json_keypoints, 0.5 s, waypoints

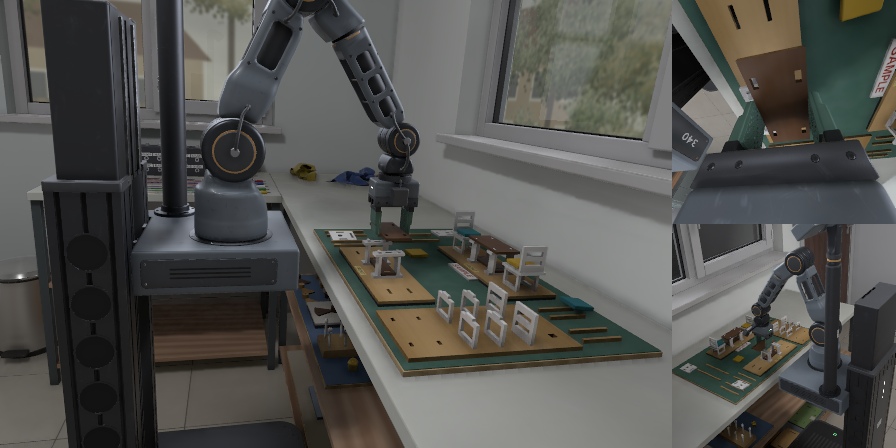R 395 25 110, 1 1 -100, 100 -1 1, 55. Base. Camera 49 -905 372, 23 94 -26, 97 -22 6
{"arm": {"points": [394.5, 23.4, 230.5, 357.9, 25.2, 110.3, 432.5, 24.2, 110.7]}, "base": [0.0, 0.0, 0.000]}

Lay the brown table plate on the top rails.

{"arm": {"points": [372.4, -2.5, 220.3, 340.7, -2.5, 100.2, 405.3, -2.6, 100.5]}, "base": [0.1, 0.0, 0.000]}
